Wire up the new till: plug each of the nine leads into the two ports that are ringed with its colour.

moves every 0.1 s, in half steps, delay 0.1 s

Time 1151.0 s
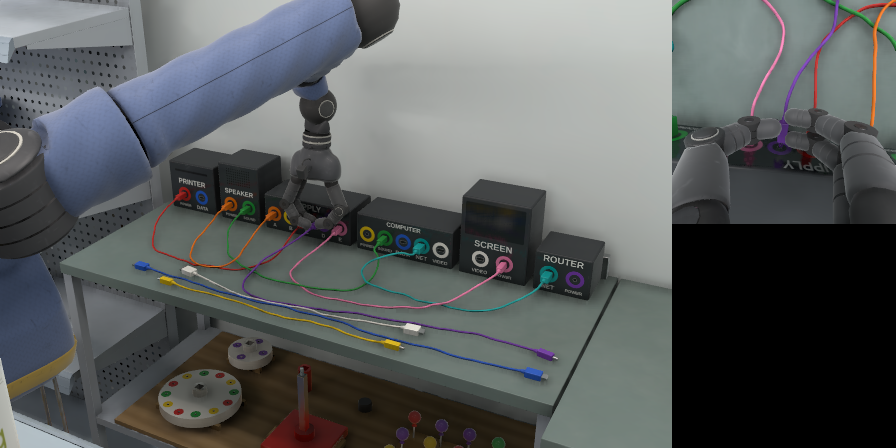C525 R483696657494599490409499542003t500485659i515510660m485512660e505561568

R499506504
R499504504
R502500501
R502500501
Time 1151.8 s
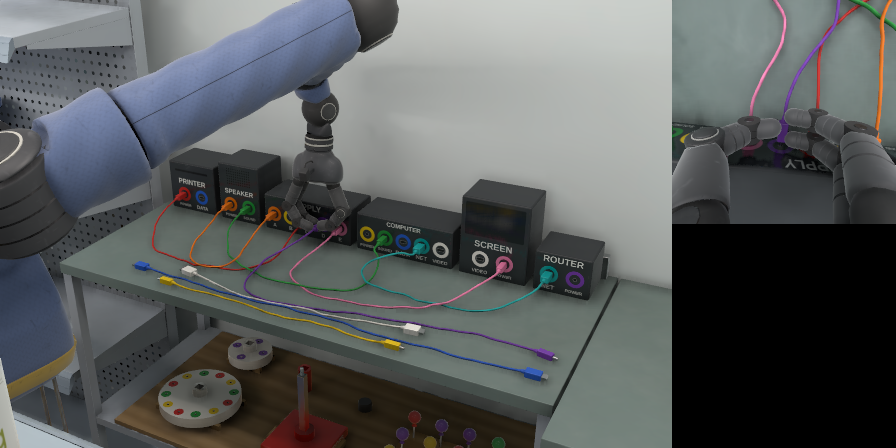C525 R484698659494599490409498542003t500485659i515510660m485512661e505563569

R503498507
R501498508e490498515
Re490498515
hold
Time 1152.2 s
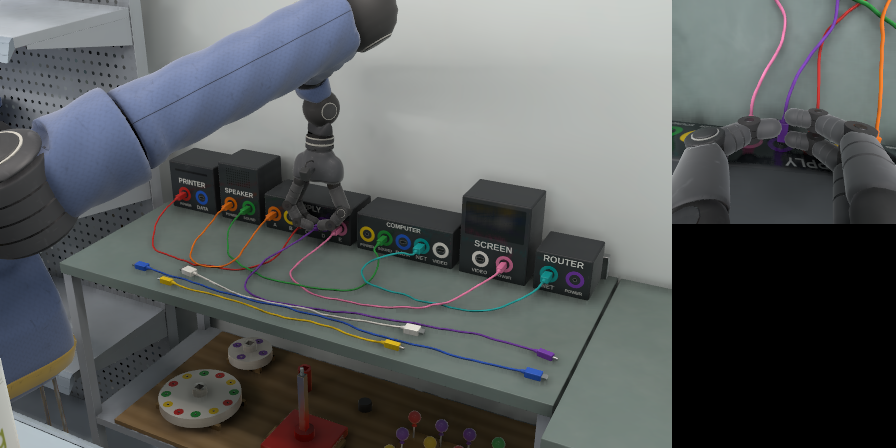C525 R484698659494599490409498541003t500485659i515510660m485512661e504562570

hold
R503498509502500497500
R505500513505500496500
R506500516506500495500
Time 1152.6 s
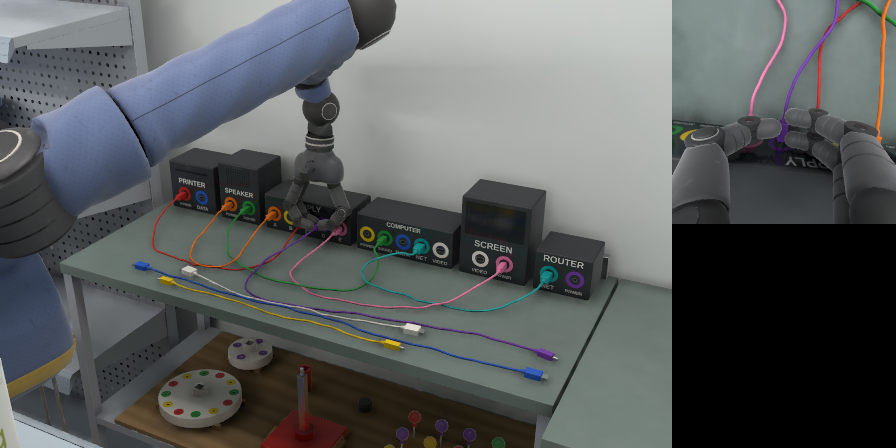C525 R485698660494599491409498541003t500485659i515510660m485512661e504562570

R507500517506500495500
R506500519506500495500
R508502520506500495500
hold
